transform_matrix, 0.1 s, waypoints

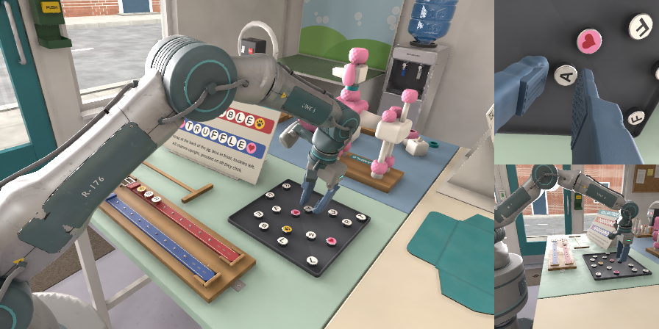R 699 -108 857, 2 17 -99, 7 98 17, 28. Base. Camera 44 -446 1370, 66 56 -50, 66 -75 4
matrix: -0.998 0.066 0.019 0.699 0.068 0.984 0.166 -0.108 -0.008 0.167 -0.986 0.857; gripper: 0.028
base: 0.000 0.000 0.000

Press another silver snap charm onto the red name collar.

matrix: -0.998 0.064 0.020 0.700 0.066 0.984 0.166 -0.108 -0.009 0.167 -0.986 0.857
